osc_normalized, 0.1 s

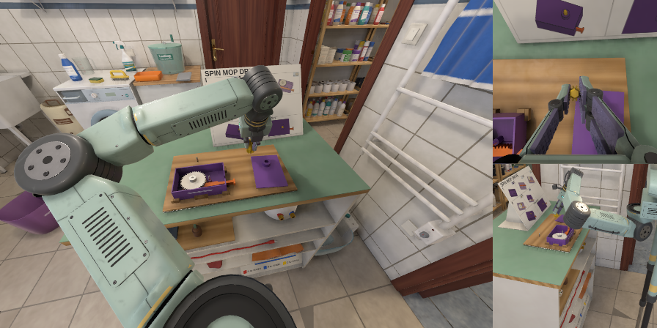R 695 -134 88, 46 -3 -89, -5 -100 1, 13. Camera 237 -18 425, 72 -16 -68, -22 -98 0

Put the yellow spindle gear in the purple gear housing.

[-0.067, 0.118, 0.019, 0.000, 0.000, 0.000, 1.00]
